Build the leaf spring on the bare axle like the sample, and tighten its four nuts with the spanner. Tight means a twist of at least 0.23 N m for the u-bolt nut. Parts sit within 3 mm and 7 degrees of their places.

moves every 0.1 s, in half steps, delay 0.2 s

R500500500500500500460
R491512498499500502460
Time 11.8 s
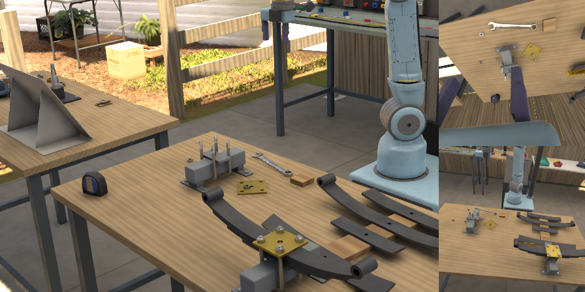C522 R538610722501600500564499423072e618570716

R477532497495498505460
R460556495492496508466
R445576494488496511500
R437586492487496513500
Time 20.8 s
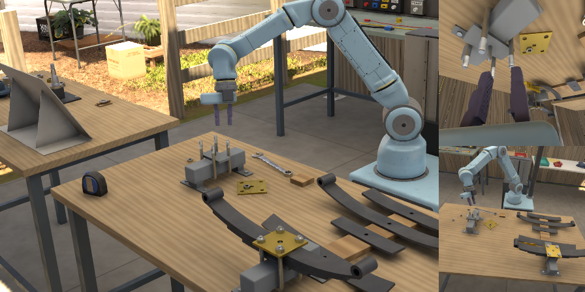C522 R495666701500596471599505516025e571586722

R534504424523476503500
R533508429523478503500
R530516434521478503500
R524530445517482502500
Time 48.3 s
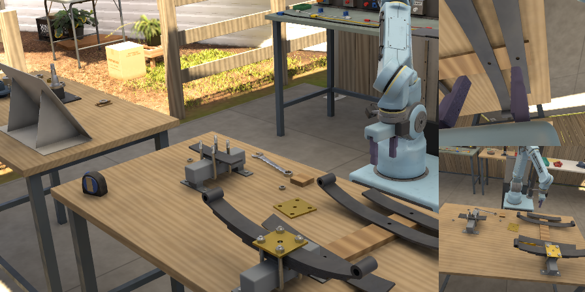C522 R602666624500600500582500557056e612573695

R546550469
R532564478
R518576488
R507578496
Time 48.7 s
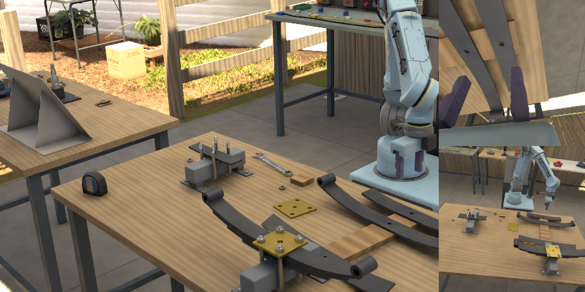C522 R611678618500600500582500557056e609576684

R502562500
R502540500
R500518502
hold
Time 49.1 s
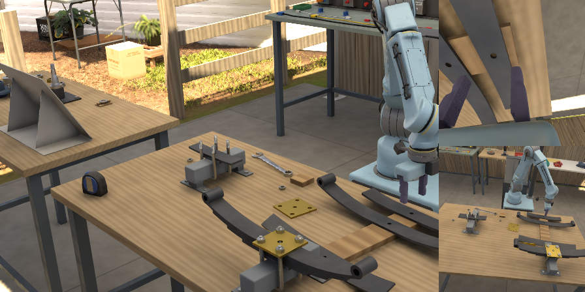C522 R612690618500600500582499557056e606581675

hold
hold
R498516499
R498532499
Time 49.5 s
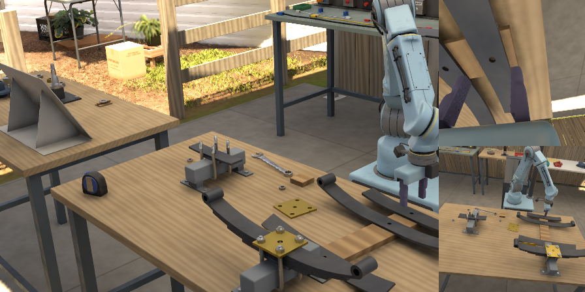C522 R611690618500600500583500556056e606581675

R497538497
R496536499
R494528499
R495520497
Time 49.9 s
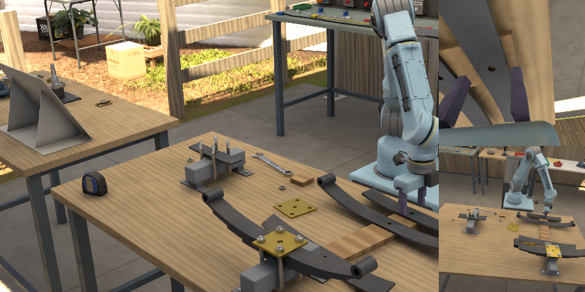C522 R610698618500600500583499556056e604584669

R497510497
hold
hold
R500502500500500500460
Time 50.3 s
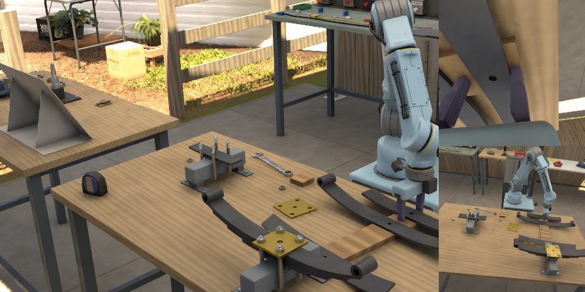C522 R610700617500600500582500557056e603585667

R500502500500500500460
R500502500500500500460
R500502500500500500460
R498502500500500500490
R498502500500500500490
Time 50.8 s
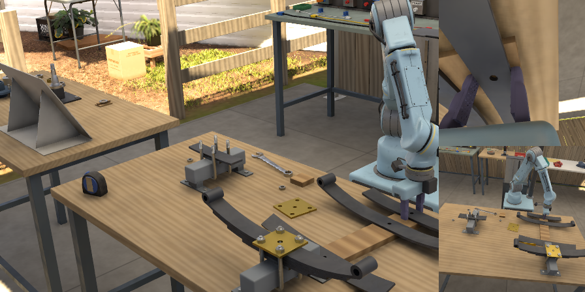C522 R610700617500600500582500557044e603585667

R498502500500500500490
hold
R500490500
R498470500
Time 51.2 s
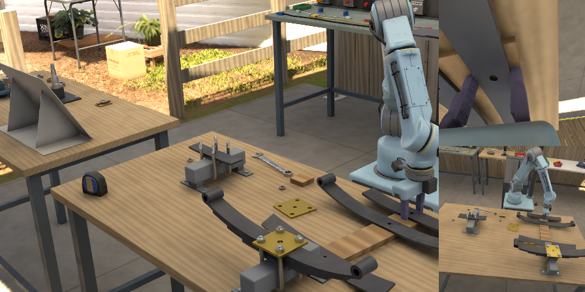C522 R610700617500600500582499557044e603585667

R500456498
R500456500
R500464500
hold
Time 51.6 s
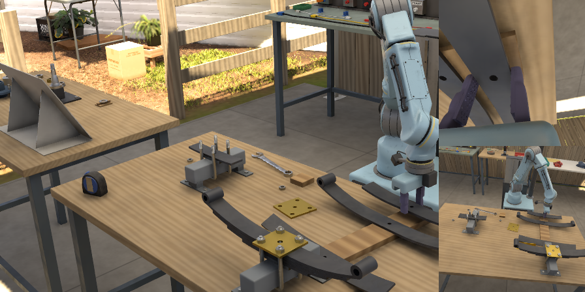C522 R610694617501600501582499557044e604582672

hold
hold
R500496500
R500482500
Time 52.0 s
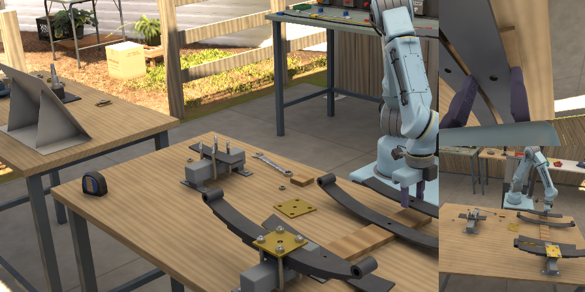C522 R610692617501600501582499557044e604582673

R500458500499500502500
R495436503
R486422509
R472422519
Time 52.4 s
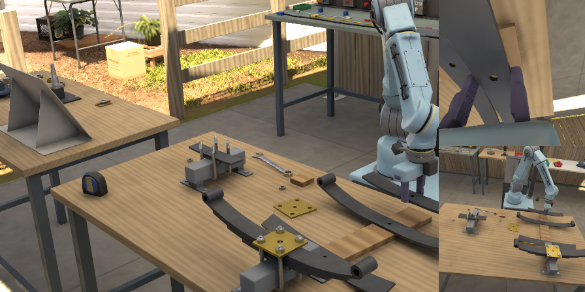C522 R609682618500600500582500557044e606579678

R457436528
R443456538
R427472548500498500500
R418486554
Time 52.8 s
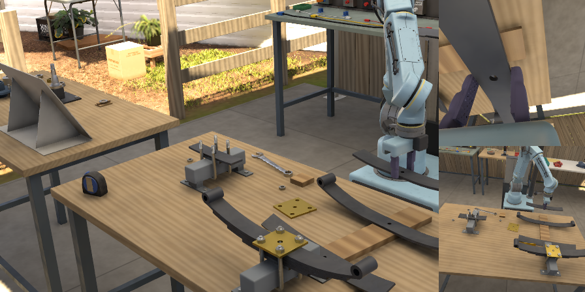C522 R599671625501600500582500557044e609574691

R409492558500498502500
R409494560
R407492560
R409492560500498502500
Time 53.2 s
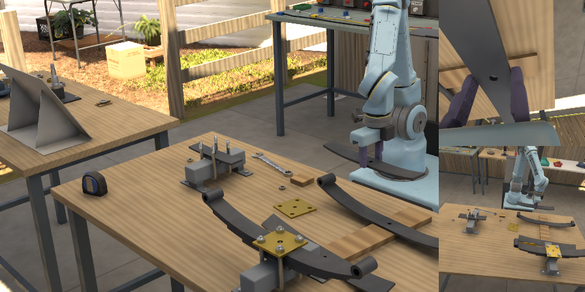C522 R580669638501600500581499558044e609573698

R411494559
R411494559
R409494560498500500500
R407492560498498500500
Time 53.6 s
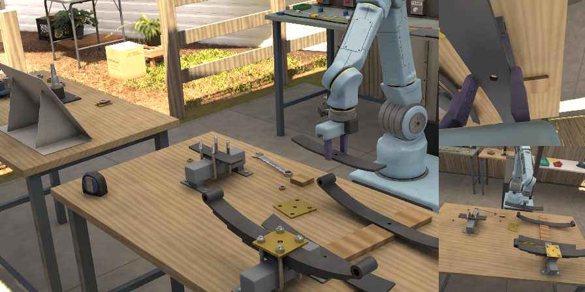C522 R560669651501600500581499559044e606573702

R407492560500498502500
R411494558
R411494558
R407492560500498500500
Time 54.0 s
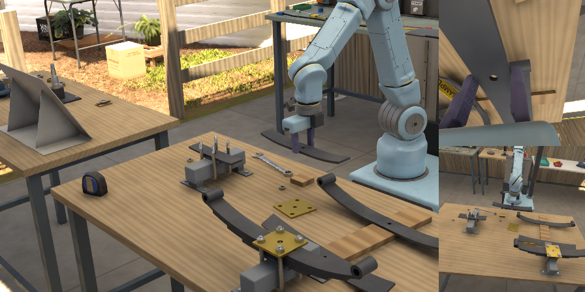C522 R543668662501600500580499560044e598574704

R409492560
R409494560
R411494559500498502500
R411492559
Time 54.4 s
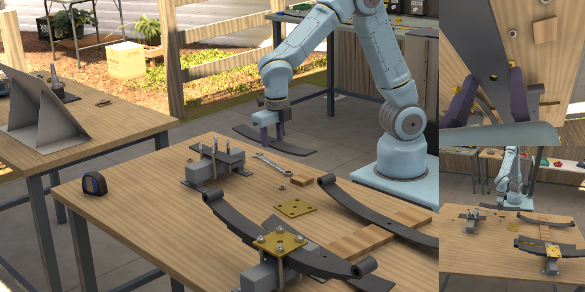C522 R521668677502600500579499561044e587578706

R411492559
R409494560
R411494559498498500500
R416494556
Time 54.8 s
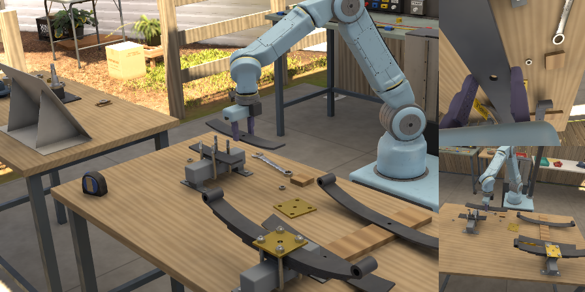C522 R504667689501600501578499562044e575583709

R427496548500498502500
R448502533
R473510516
R491512506
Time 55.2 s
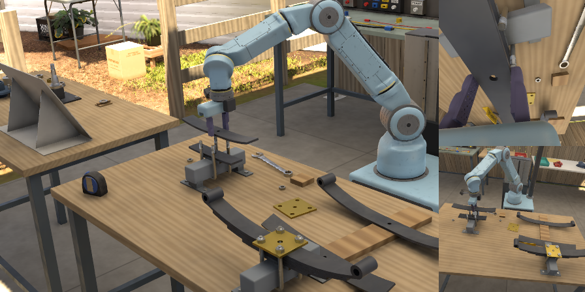C522 R487668700501600501577498563044e564591713

hold
R500496500
hold
hold
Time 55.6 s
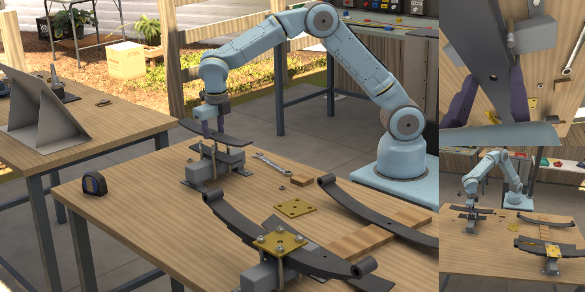C522 R487670700501600501577499564044e562592713

R501506498497500503500
R501516498
R500524498
R498528499498500500500
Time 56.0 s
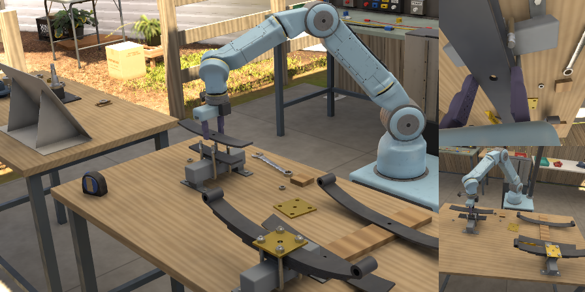C522 R487673700500600499577500564044e562592713

R500532500
R502530500
R502524500
R500520500
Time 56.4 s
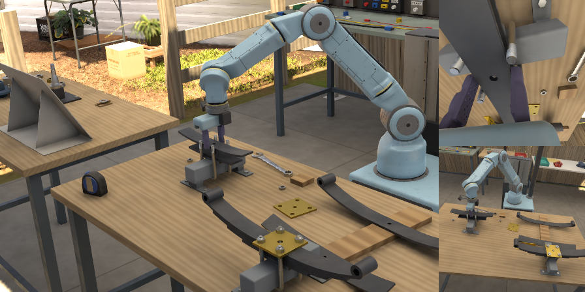C522 R487680700501600499577500563044e559594713

R500514500
R500508500
hold
hold
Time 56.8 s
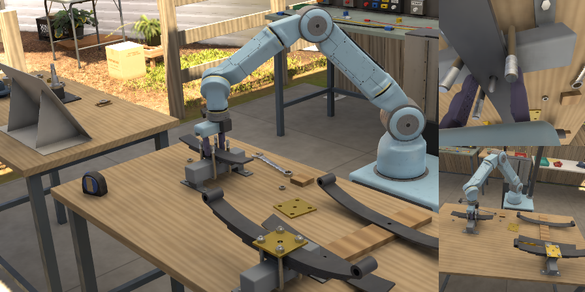C522 R486683700501600499577500563044e558595713

R500496500
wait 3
R500500500500500500510
R500500500500500500508
hold
hold
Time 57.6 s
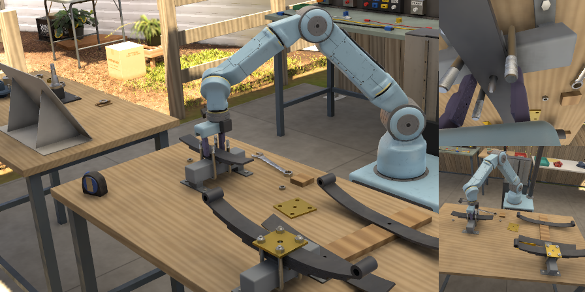C522 R486683700501600499577500563052e558595713

R500492500
R503472503500498500500
R505448503
R505428503
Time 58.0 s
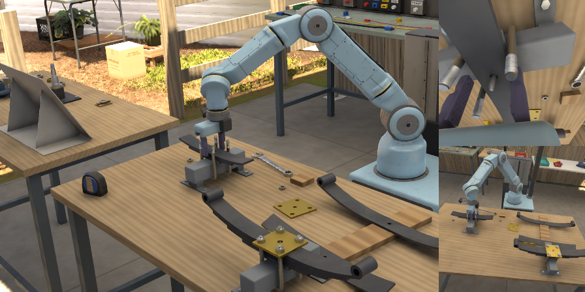C522 R487679700501600499577500564052e559594714

R503428497502500500500
R505450487
R513474466504500501500
R525490439506500501500
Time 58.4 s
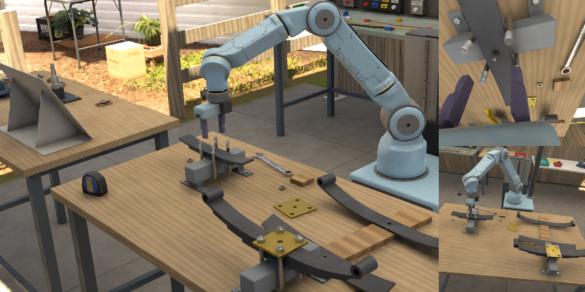C522 R488667699500600500577500564052e564590713

R535498418508500500500
R540500405509500502500
R541500402509500502500
R541500402511502502500
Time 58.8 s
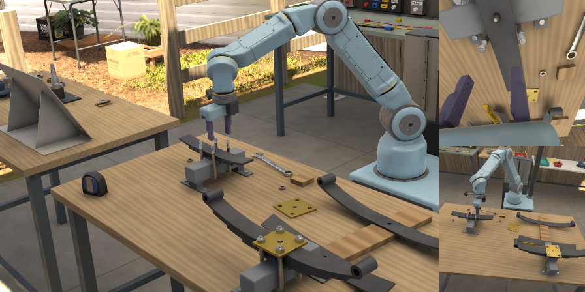C522 R495666680499600506577497564052e568588705

R541502402511502502500
R543500400509500502500
R541500400509500502500
R539500403509500502500
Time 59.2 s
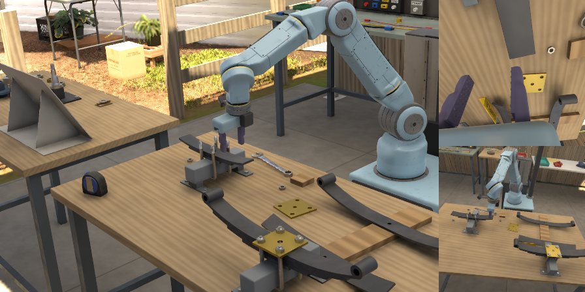C522 R504666659498599514577493563052e571588693

R541500400511500502500
R540498405511502502500
R541500402509502502500
R540502405509500502500
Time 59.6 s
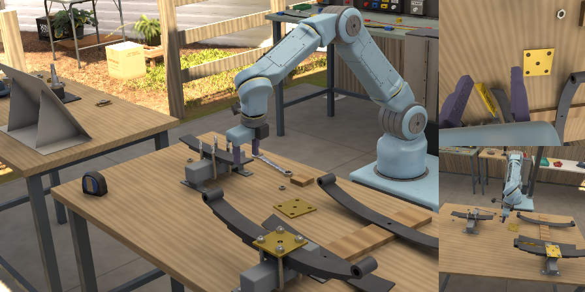C522 R512666640497598521578489562052e572592680

R540506407509500502500
R534518416508500500500
R529530432506500501500
R522548446504500501500
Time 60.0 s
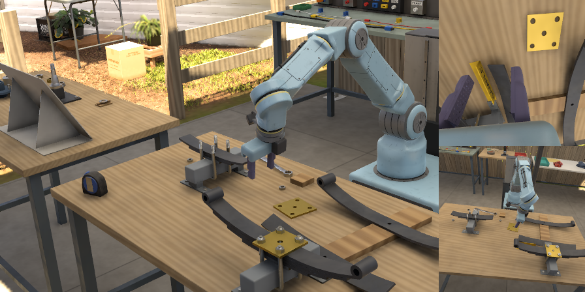C522 R520668618495596528578486561052e573599666

R516562461504500501500
R508576480
R502574491
R501556498
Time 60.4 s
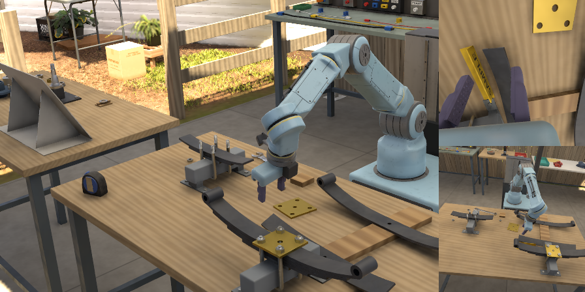C522 R523682611495595531578485560052e572607658

R502534500
R500516500
hold
hold
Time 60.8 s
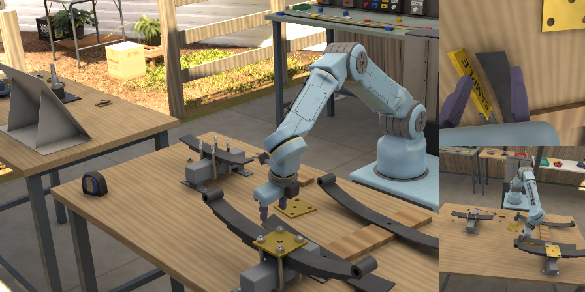C522 R523689610495595530578485560052e570610656

hold
R497514505
R494530510
R494534512
R496530509
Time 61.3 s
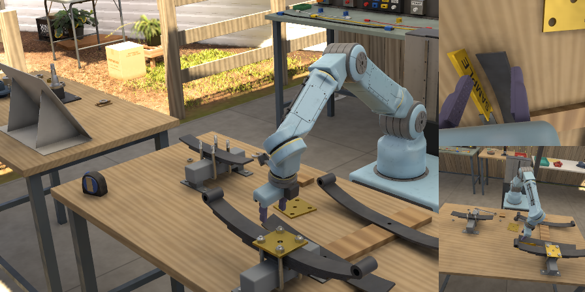C522 R523692611495595530578485561052e569610656

R497524507500498500500
R499520506
R501510504
hold
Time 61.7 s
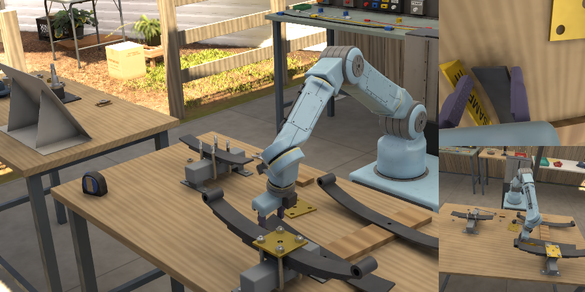C522 R522697613495595530578485561052e568612656

hold
R500500500500500500460
R500500500500500500460
R500500500500500500460
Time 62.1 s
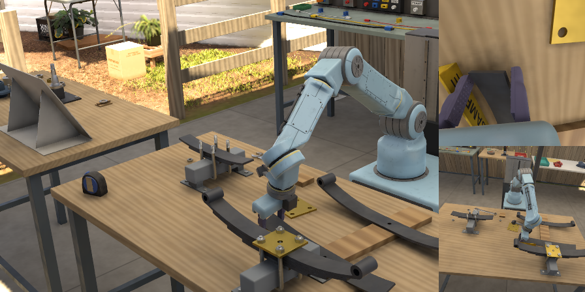C522 R522698613495595530578485561047e568612656

R500500500500500500460
R500500500500500500490
R500500500500500500490
R500500500500500500490
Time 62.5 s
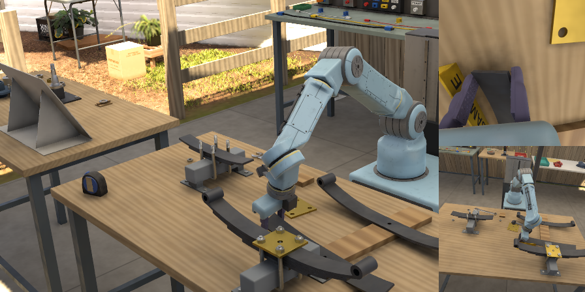C522 R522698613495595530578485561044e568612656

hold
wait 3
R488500517
R474500537
R463500554
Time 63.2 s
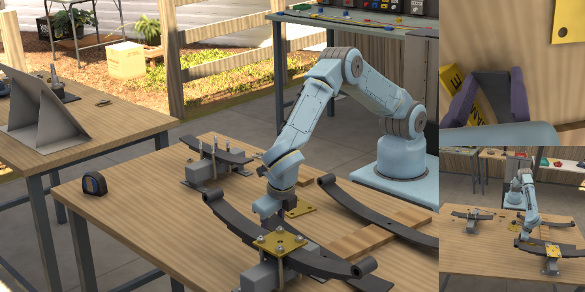C522 R521698615495595530578485561044e568612657

R460500558
R459498561
R459498561
R459500561499500502500
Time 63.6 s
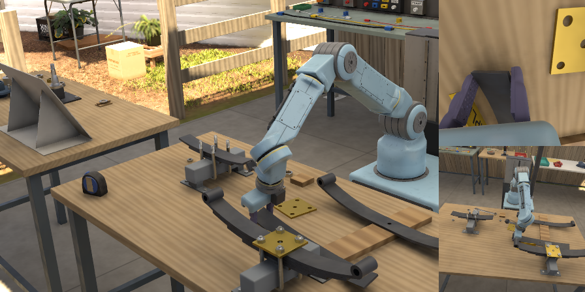C522 R514698626495595530578485561044e564609663

R457500561495498505500
R456502557492496510500
R455504553491496512500
R458504549489494515500
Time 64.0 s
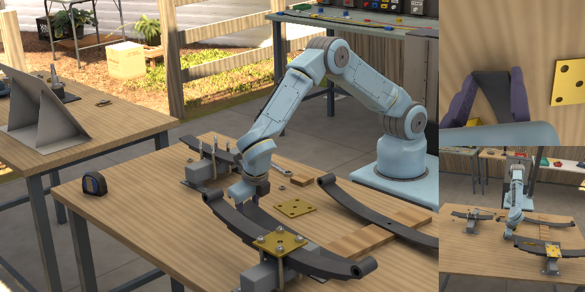C522 R505699638491596527578490562044e561606671

R459504544488494517500
R464504541486494520500
R467506536486494520500
R470506531486494518500
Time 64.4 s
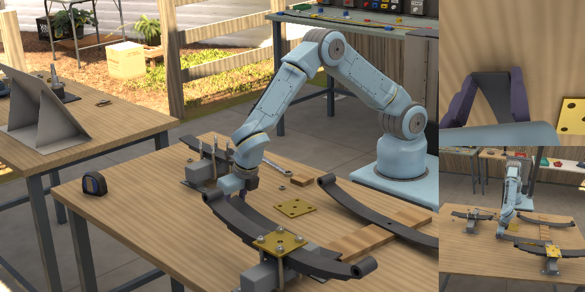C522 R495700649476596517577508564044e560603678

R471506527488494517500
R477504524491494512500
R480502521496496507500
R487498513497496505500
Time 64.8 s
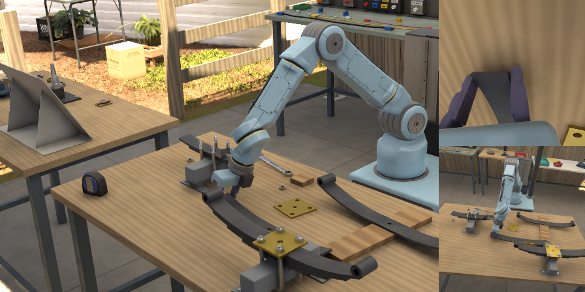C522 R491702654466594509574520564044e560601682

hold
hold
hold
hold
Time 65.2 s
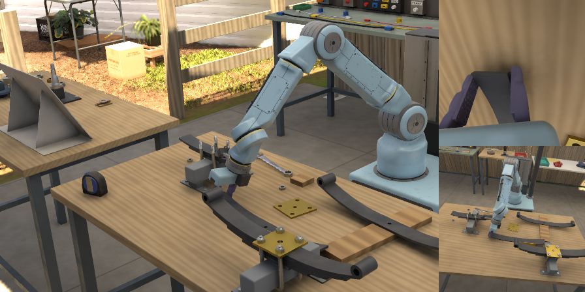C522 R489702655465593508573522565044e560600683

hold
R500498498
hold
hold
hold
R502498500498500500510
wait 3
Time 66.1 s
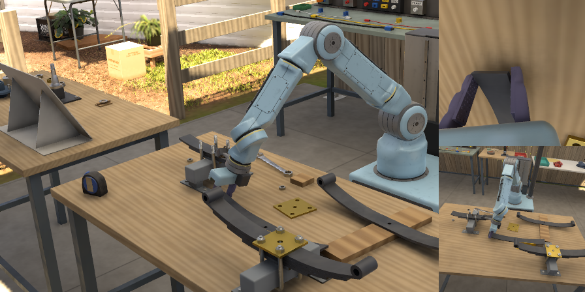C522 R489701655464593508573523565054e560600683

R502488500
R506466501
R510450500500504500500
R509446496498510500503
